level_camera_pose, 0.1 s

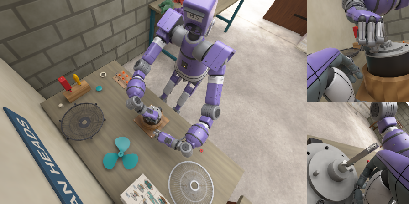R 69 913 380, 11 96 -25, 99 -13 -6, 0, tips 17 35 106, 19 55 108, 7 43 71, -10 41 62. L 118 952 315, -25 82 51, 89 40 -20, 46, tips 15 -16 124, 24 -77 126, 6 -77 126, -10 -40 66. Base. Camera 1040, 7 86 50, 100 -8 0
R517728345511596475599487494000t500500500i500500500m500500500r500500500 L529738329475582551589540480046t500500500i500500500m500500500r500500500 B500500500

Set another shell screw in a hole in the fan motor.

Rt500501500i500499500 Lr500500499
